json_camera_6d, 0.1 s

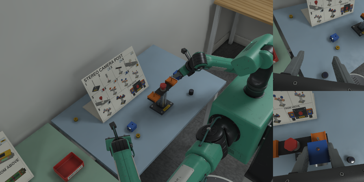R 241 -100 1785, -44 29 85, 65 -54 53, 40. L -92 224 1441, -13 -5 99, 98 -14 13, 63. Base. Camera 1444, 0 -70 -71
{"right": {"position": [0.241, -0.100, 1.785], "rotation": [-0.615, -0.787, -0.046, 0.654, -0.542, 0.528], "gripper": 0.040}, "left": {"position": [-0.092, 0.224, 1.441], "rotation": [-0.129, -0.989, -0.070, 0.983, -0.137, 0.126], "gripper": 0.063}, "base": [0.000, 0.000, 0.000]}

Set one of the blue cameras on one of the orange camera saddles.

{"right": {"position": [0.232, -0.104, 1.792], "rotation": [-0.616, -0.787, -0.046, 0.653, -0.542, 0.528], "gripper": 0.030}, "left": {"position": [-0.092, 0.224, 1.441], "rotation": [-0.129, -0.989, -0.070, 0.983, -0.137, 0.126], "gripper": 0.063}, "base": [0.000, 0.000, 0.000]}
